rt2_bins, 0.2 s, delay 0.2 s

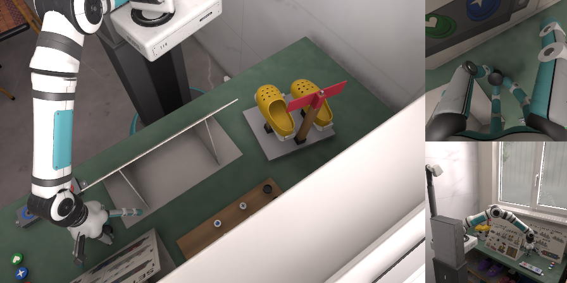R 450 -539 19, 11 3 -99, -99 0 -11, 26, tips 0 -23 146, 102 -33 137, 12 16 147, -12 17 147, -102 -33 138. Camera 800 -388 867, -36 28 -89, 68 73 -5

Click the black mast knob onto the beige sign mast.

0 137 127 158 128 128 128 218 128 127 128 129 128 127 128 128 128 128 129 128 126 128 127
